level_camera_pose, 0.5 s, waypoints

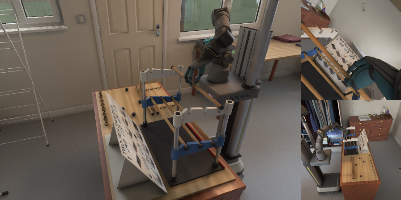R 172 358 729, -16 98 -8, -91 -18 -37, 7, tips 13 30 103, 19 50 104, 3 49 102. Base. Camera 704, -1 51 86, 100 2 0
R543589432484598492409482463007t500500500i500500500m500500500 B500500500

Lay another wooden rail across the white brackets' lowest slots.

R543595432485599492409483462000t501511496i499495498m501496498
